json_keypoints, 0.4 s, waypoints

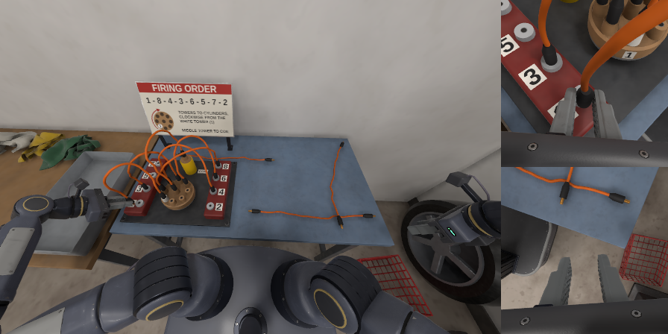R 210 -446 242, 19 9 -98, 42 -91 0, 28. L 306 493 105, 49 -50 -71, -71 -70 0, 17. Base. Head 3 53. Camera 44 4 700, 60 3 -80, 5 -100 0
{"right": {"points": [187.3, -456.6, 359.3, 199.8, -423.9, 242.0, 220.0, -467.7, 241.9]}, "left": {"points": [246.8, 553.0, 191.1, 292.7, 480.1, 105.5, 319.1, 506.4, 105.4]}, "base": [0.0, 0.0, 0.000], "head": [0.049, 0.921]}

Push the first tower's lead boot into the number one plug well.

{"right": {"points": [185.9, -457.1, 358.8, 199.0, -424.2, 241.6, 219.4, -467.9, 241.5]}, "left": {"points": [254.9, 545.4, 190.9, 307.2, 478.5, 105.5, 321.4, 492.7, 105.4]}, "base": [0.1, 0.0, 0.000]}
